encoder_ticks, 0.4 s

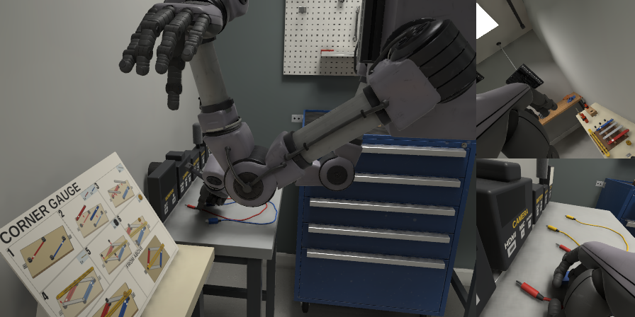R joints 11 -7 92 133 86 -73, 533 -244 12, 44 -6 -89, -19 -98 -3, 6, tips 16 31 108, 22 61 109, 5 44 70, -11 41 63, -27 38 57. L joints 48 -5 117 -81 -107 19, 407 406 497, 12 51 -85, -6 -85 -52, 96, tips 15 12 123, 26 -105 124, 5 -106 125, -16 -106 122, -40 -102 103. Torso joints 527. Base. Camera 227 880 571, 16 -93 -32, -99 -17 0
2177,1965,3093,3563,3026,1214,6,16,31,108,22,61,109,5,44,70,-11,41,63,-27,38,57,2593,1996,3385,1128,835,2268,96,15,12,123,26,-105,124,5,-106,125,-16,-106,122,-40,-102,103,527,0,0,2048

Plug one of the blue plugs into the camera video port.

2250,1972,3001,3562,3064,1271,11,16,27,109,23,65,110,5,44,75,-12,40,66,-27,37,59,2593,1996,3385,1128,835,2268,96,15,12,123,26,-105,124,5,-106,125,-16,-106,122,-40,-102,103,527,0,0,2048
